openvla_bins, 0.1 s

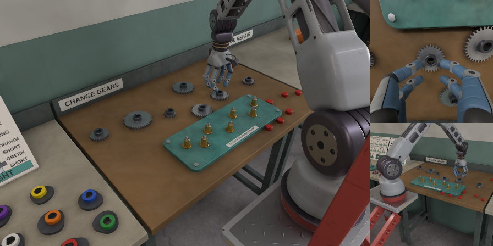R 130 -156 1089, 0 78 62, -76 41 -51, 36, tips 18 -26 147, 18 26 146, -18 26 146, -18 -26 146. Base. Camera 608, 0 -78 -62

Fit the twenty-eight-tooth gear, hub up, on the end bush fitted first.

128 128 129 128 128 128 74 128 128 128 128 128 128 128 128 128 128 128 128 128 128 128
